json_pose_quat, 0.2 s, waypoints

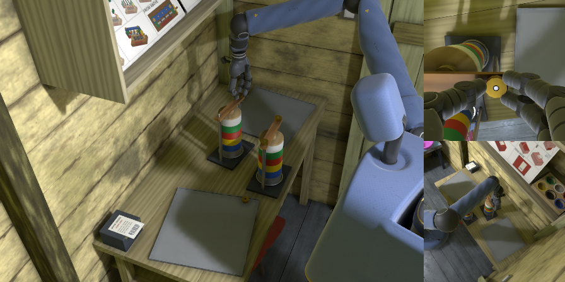R 844 -283 289, 1 0 -100, 13 -99 0, 19, tips 0 -22 177, 15 20 178, -15 19 178. Base. Camera -272 932 1432, 56 -52 -65, -71 -70 -5
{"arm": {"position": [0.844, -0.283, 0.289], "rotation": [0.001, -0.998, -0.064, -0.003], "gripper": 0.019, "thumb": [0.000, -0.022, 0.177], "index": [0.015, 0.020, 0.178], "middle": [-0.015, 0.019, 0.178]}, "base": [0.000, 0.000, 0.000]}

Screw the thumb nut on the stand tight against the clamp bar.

{"arm": {"position": [0.845, -0.284, 0.288], "rotation": [0.001, -0.988, 0.151, -0.002], "gripper": 0.004, "thumb": [0.000, -0.013, 0.173], "index": [0.015, 0.014, 0.176], "middle": [-0.015, 0.013, 0.176]}}
